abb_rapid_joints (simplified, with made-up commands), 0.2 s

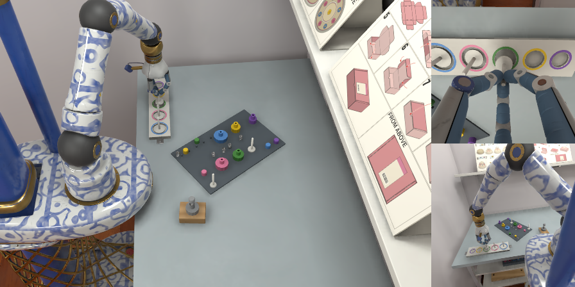R joints -68 36 -4 102 3 43 3, 257 425 81, 0 -1 -100, 50 87 -1, 3, tips 0 -8 146, 8 5 145, -9 5 146. Torso joints 554. Base. Camera 337 -819 1220, 7 65 -76, 99 -10 0
MoveAbsJ [-68.3,35.6,-3.9,102.1,2.9,42.8,2.8], v10, fine, tool0;
g_MoveTo 2.7;
Set_thumb [0.0,-8.3,146.1];
Set_index [8.0,4.9,145.4];
Set_middle [-9.0,5.2,145.9];
Set_torso [554.1];
Set_base [0.0,0.0,0.0];

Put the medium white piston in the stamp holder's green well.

MoveAbsJ [-68.6,36.3,-3.7,101.5,3.0,42.4,3.2], v40, fine, tool0;
g_MoveTo 0.0;
Set_thumb [0.0,-3.5,144.1];
Set_index [2.2,2.1,142.5];
Set_middle [-3.0,0.6,142.1];
